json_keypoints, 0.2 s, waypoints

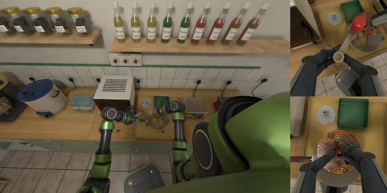R 466 -304 1067, 41 -11 -90, -25 -97 0, 11, tips 0 -14 144, 12 13 146, -12 15 147. L 461 -94 1131, 35 -40 -85, -76 -65 0, 11, tips 0 15 145, 12 -12 146, -12 -14 146. Base. Camera 101 -29 1824, 58 -24 -78, -38 -92 0
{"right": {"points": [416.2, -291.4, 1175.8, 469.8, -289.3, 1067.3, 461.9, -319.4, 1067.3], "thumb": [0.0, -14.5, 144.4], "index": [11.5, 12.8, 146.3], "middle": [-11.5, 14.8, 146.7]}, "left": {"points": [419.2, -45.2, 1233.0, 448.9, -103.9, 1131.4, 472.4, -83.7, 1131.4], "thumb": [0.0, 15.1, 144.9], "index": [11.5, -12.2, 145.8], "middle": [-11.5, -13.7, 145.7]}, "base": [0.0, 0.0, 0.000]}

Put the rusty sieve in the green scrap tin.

{"right": {"points": [468.4, -332.6, 1169.1, 516.4, -338.4, 1058.9, 509.8, -357.2, 1058.8], "thumb": [0.0, -4.9, 140.7], "index": [11.5, 5.5, 143.1], "middle": [-11.5, 6.2, 143.8]}, "left": {"points": [420.3, -46.0, 1233.0, 454.1, -101.1, 1131.4, 469.3, -88.1, 1131.4], "thumb": [0.0, -2.4, 136.8], "index": [11.5, 4.5, 138.0], "middle": [-11.5, -0.5, 140.6]}, "base": [0.1, 0.0, 0.000]}
